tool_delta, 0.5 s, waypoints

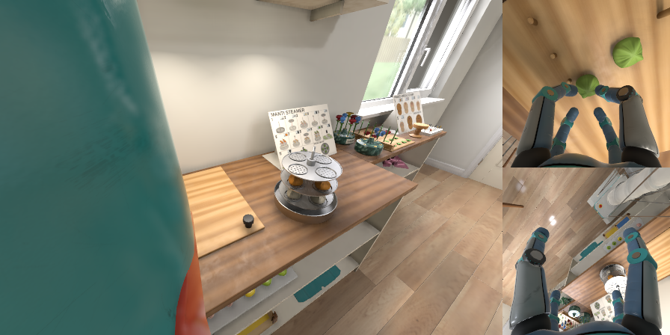R 328 -79 15, 0 100 0, -50 0 87, 126, tips 0 -73 123, 72 0 123, 0 72 123, -72 0 123. L -339 393 351, 0 100 0, -74 0 67, 39, tips 0 26 123, 26 0 123, 0 -26 123, -26 0 123. Base. Head 60 32. Camera 471, 0 53 85, 100 0 0

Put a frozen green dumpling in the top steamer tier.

R500500500500500500500 L496502529500500500524t500512500i513500500m500488500r487500500 B500500501 E499500
